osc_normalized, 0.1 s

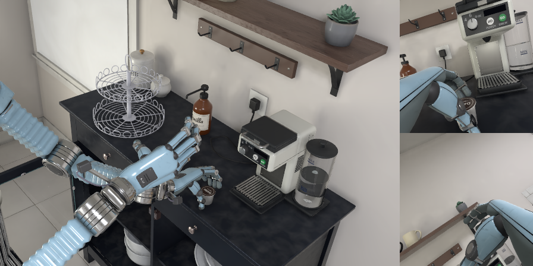R 567 -10 876, -12 99 -8, 89 14 43, 108, tips 16 23 126, 25 155 127, 7 155 127, -11 156 122, -28 156 103. L 700 205 508, 51 -3 -86, -50 -83 -27, 75, tips 16 -43 128, 25 -135 127, 6 -134 127, -11 -136 122, -27 -138 106. Camera 636 -899 1498, 1 82 -57, 100 3 7

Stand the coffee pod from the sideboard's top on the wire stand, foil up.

[0.000, 0.000, 0.000, 0.000, 0.000, 0.000, -1.00, 0.000, 0.000, 0.000, 0.000, 0.000, 0.000, 0.000, 0.000, 0.000, 0.000, 0.000, 0.000, 0.000, 0.000, 0.000, -0.018, 0.007, 0.001, 0.000, 0.000, 0.000, -0.39, 0.000, 0.000, 0.000, 0.000, 0.000, 0.000, 0.000, 0.000, 0.000, 0.000, 0.000, 0.000, 0.000, 0.000, 0.000]
